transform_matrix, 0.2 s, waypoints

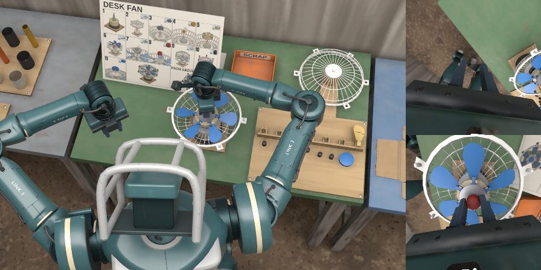R 469 -158 152, 1 1 -100, 100 -6 1, 27. L 407 126 228, 1 1 -100, 33 -94 0, 29. Base. Camera -296 -85 1574, 43 -3 -90, -15 -99 -4
right matrix: 0.058 0.998 0.015 0.469 0.998 -0.058 0.006 -0.158 0.007 0.015 -1.000 0.152; gripper: 0.027
left matrix: 0.943 0.333 0.008 0.407 0.333 -0.943 0.005 0.126 0.010 -0.002 -1.000 0.228; gripper: 0.029
base: 0.000 0.000 0.000

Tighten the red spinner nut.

right matrix: 0.820 0.572 0.019 0.468 0.572 -0.820 0.008 -0.160 0.020 0.005 -1.000 0.153; gripper: 0.000
left matrix: 0.942 0.336 0.010 0.406 0.336 -0.942 0.005 0.125 0.011 -0.002 -1.000 0.229
base: 0.000 0.000 -0.001
